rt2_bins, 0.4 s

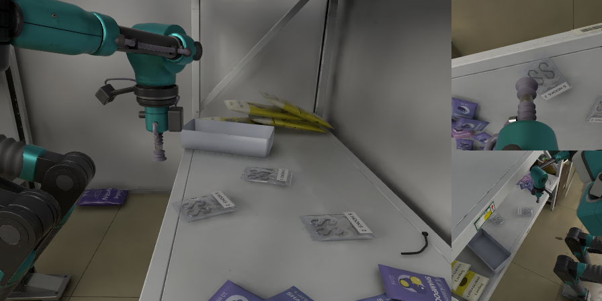R 449 -149 544, -1 0 -100, 0 100 0, 40. Camera 550 -666 759, 2 93 -36, 100 -1 3

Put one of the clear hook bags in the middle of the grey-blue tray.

0 141 126 119 128 128 128 0
